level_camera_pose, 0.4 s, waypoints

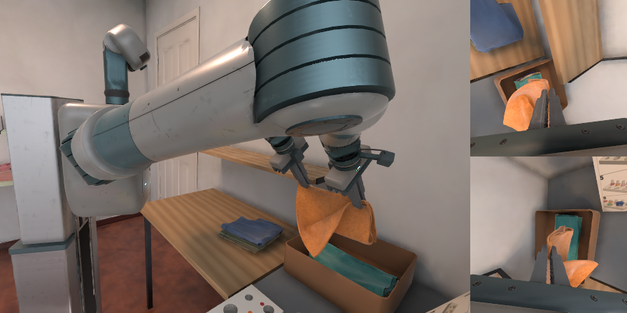R 353 225 598, 51 75 42, -64 65 -40, 7. L 253 225 759, 55 76 34, 65 -64 40, 4. Base. Camera 564, 1 19 98, 100 -4 0
R588556400551575542436565460007 L563556440555576534565436540004 B500500500

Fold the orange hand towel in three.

R572550401547583531423555467007 L552550444550584523577445533004
